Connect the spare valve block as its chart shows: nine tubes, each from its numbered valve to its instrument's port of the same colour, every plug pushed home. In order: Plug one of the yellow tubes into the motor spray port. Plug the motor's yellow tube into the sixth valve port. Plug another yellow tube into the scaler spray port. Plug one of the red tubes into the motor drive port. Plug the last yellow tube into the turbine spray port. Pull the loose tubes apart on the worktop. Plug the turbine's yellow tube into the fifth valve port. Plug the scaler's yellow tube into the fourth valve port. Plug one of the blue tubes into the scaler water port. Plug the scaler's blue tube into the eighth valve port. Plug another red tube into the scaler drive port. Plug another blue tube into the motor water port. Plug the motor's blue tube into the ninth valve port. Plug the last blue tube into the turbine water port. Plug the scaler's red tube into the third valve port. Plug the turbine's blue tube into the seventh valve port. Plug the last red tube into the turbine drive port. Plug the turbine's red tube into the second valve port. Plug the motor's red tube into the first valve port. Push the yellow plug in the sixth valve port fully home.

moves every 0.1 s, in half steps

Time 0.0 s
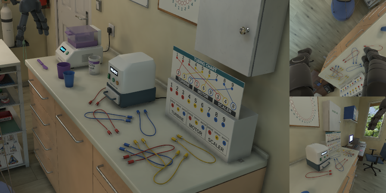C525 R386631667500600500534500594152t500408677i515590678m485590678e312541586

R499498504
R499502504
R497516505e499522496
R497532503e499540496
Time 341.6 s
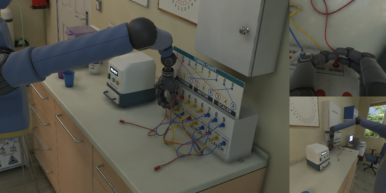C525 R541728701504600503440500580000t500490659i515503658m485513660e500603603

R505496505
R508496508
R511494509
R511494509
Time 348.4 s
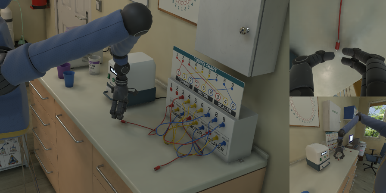C525 R484740694500600500467500406018t500480658i515520660m485521660e495591605

R539516489500510500500t500506498i500495498m500495498e520550468
R532518489500508500500t500499500i500499500m500499500e518546474
R517520495t500497501i500501501
R504520501499502498500t500496502
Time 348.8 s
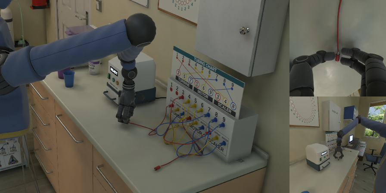C525 R492745692499600500462500408015t500481657i515518659m485519659e498599600

R499516502i500501501
R496512501
R498508501
R498502501
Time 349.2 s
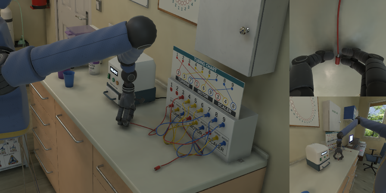C525 R492748692500600500461500408018t500479659i515519660m485519660e499601601

hold
Rt500505500i500496500m500497501
Rt500506500i500495500m500496501
Ri500495500m500495500
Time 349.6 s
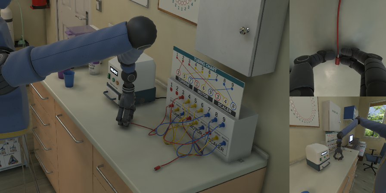C525 R492748692500600500461500408010t500484659i515516660m485517660e499601601

Rt500504500i500495500m500495500
Rt500503500i500495500m500495500
Rt500498500i500495500m500499500
Ri500495500m500500499
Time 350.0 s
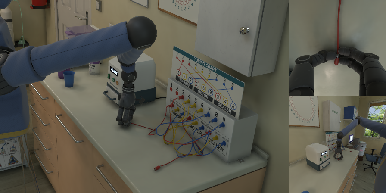C525 R492748692500600500461500408005t500485659i515510660m485514661e499601601

Rt500502498i500499499m500497498
Rt500509496i500496497m500492497
Rt500514493i500493495m500489495
Rt500514492i500491495m500488494
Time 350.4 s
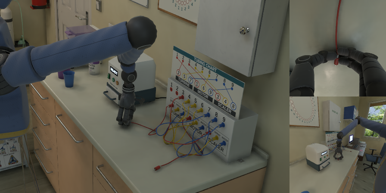C525 R492748692500600500461500408001t500487659i515507658m485513660e499601601

Rt500514491i500491495m500487494
Rt500514491
hold
hold
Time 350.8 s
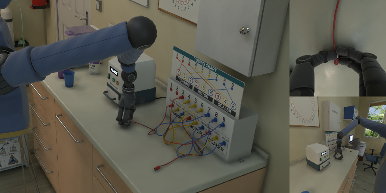C525 R492748692500600500461500408000t500487659i515505658m485512659e499601601

R498494501t500514491i500493496m500487494
R498486501
R496470501
R496454501
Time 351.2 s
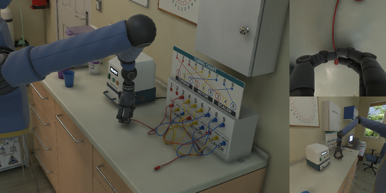C525 R492744692500600500461500408000t500487659i515505658m485512659e499600600

R498436501500502500500
R502420499500508500500e478454479
R506410500498522501500e475450476
R515410500498536501500e478460473
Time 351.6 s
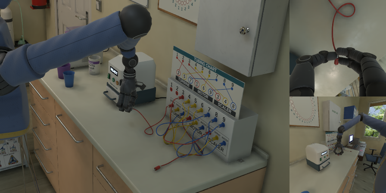C525 R493726691500600501450501413000t500487659i515505658m485512659e494590595

R528418496501556502500e483474467
R538424496501572502500e487482466
R547436497501582502500e493494473
R554442500501588502500e496502478
